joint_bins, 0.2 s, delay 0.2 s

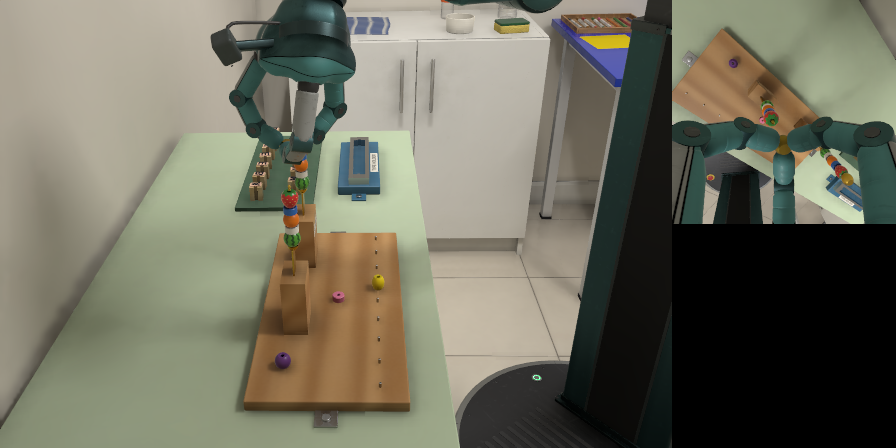R joints 10 33 82 29 -95 107, 606 -65 231, 15 -21 -97, -42 -90 13, 10, tips 0 -13 136, 11 6 136, -12 7 136. Torso joints 811. Base. Camera 927 484 504, -50 -71 -49, -81 58 -3

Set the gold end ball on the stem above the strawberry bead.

128 127 124 128 133 126 0 128 128 128 128 128 128 128 128 128 128 128 128 128
